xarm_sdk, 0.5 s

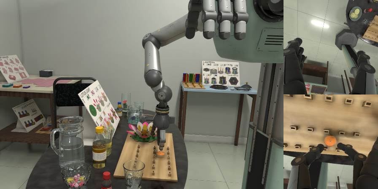R 304 -185 69, 1 -1 -100, -2 -100 1, 31, tips 0 -25 145, 23 102 129, 0 24 147, -23 102 129. L 376 415 550, 0 0 -100, 0 -100 0, 126, tips 0 76 145, 23 -74 147, 0 -74 147, -23 -74 147. Base. Camera 537 823 530, -14 -97 -22, -99 13 3
right.set_servo_cartesian([303.9, -185.5, 69.2, 179.7, -0.6, -1.2])
right.set_gripper_position(210)
right.move_thumb(0.0, -25.2, 144.6)
right.move_index(23.0, 102.4, 129.4)
right.move_middle(0.0, 23.6, 147.0)
right.move_ring(-23.0, 102.4, 129.3)
left.set_servo_cartesian([376.1, 414.6, 549.8, 179.9, 0.1, 0.0])
left.set_gripper_position(850)
left.move_thumb(0.0, 75.7, 144.9)
left.move_index(23.0, -74.1, 146.5)
left.move_middle(0.0, -74.1, 146.5)
left.move_ring(-23.0, -74.1, 146.5)
base.move(0.0, 0.0, 0.0)

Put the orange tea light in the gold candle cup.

right.set_servo_cartesian([300.9, -187.2, 40.7, 179.6, -0.5, -1.2])
right.set_gripper_position(212)
right.move_thumb(0.0, -24.6, 144.6)
right.move_index(23.0, 102.6, 129.3)
right.move_middle(0.0, 23.5, 147.1)
right.move_ring(-23.0, 102.3, 129.4)
left.set_servo_cartesian([376.0, 414.4, 549.8, 179.9, 0.0, 0.0])
base.move(0.1, 0.1, 0.0)
